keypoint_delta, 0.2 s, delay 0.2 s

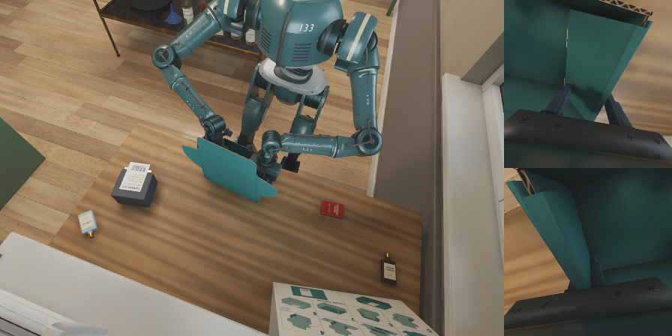R -123 963 566, -12 96 -24, 89 0 -45, 9. L 68 923 469, -13 96 -26, 90 0 -44, 60. Base. Camera 1722, 4 86 51, 100 -4 0

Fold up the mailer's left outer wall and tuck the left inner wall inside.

R502502502503500492495499497 L500520498496500502504500498 B500500500
